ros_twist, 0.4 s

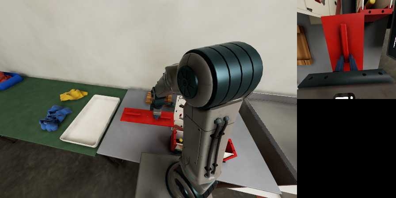R 389 147 201, 0 0 -100, -100 2 0, 16. Base. Camera 3 159 782, 68 8 -73, 11 -99 0

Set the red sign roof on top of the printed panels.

twist: {linear: {x: -0.092, y: -0.245, z: 0.033}, angular: {x: 0.00, y: 0.01, z: -0.04}}
gripper: {position: 0.000}
cmd_vel: {linear: {x: 0.000, y: 0.000}, angular: {z: 0.000}}
